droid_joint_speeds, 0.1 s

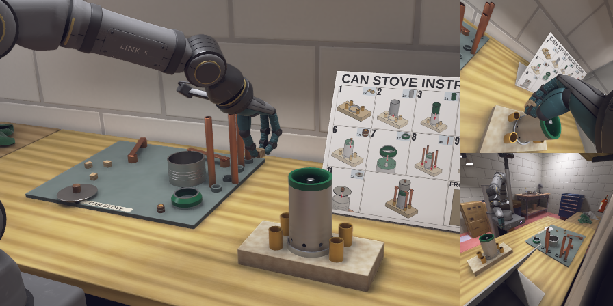R joints 22 10 -18 103 25 29 -30, 469 -273 199, 7 -2 -100, 90 -43 7, 9, tips 14 27 105, 17 48 106, 4 49 104. Torso joints 525. Base. Camera -420 -670 573, 83 43 -36, 44 -90 -5

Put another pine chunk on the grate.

[0.41, 0.31, 0.00, -0.34, 0.37, 0.16, -0.45, 1.00, 0.000, 0.000, 0.000, 0.000, 0.000, 0.000, 0.000, 0.000, 0.000, 0.000, 0.000, 0.000, 0.00]
